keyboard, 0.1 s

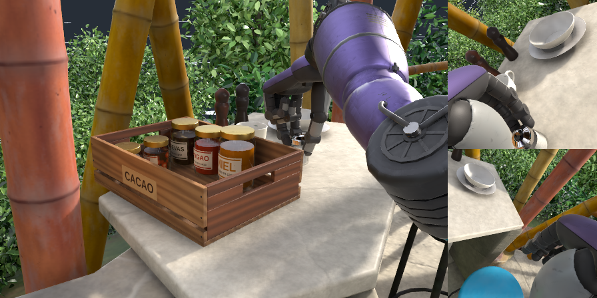R 717 156 941, 0 100 0, -27 0 96, 168, tips 26 -18 216, 37 182 218, 7 183 219, -22 184 213, -49 181 180. L 201 316 985, 0 100 0, 43 0 -90, 38, tips 26 -49 218, 42 -112 219, 11 -114 219, -17 -71 104, -37 -71 94. Camera 392, 0 32 95, 100 -1 0

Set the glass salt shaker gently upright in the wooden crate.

L> a1 r19 s1 x15 thumb 0 -2 0 ring 0 0 -2 little 0 0 -1
